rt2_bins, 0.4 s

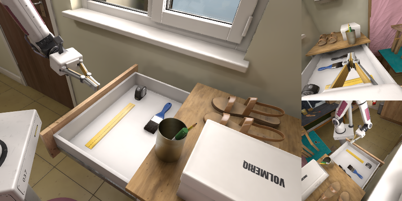R 372 161 231, 61 -74 -28, -76 -64 3, 0. Camera 398 -390 626, 24 72 -65, 96 -26 7

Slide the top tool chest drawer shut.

0 85 174 81 161 151 141 254
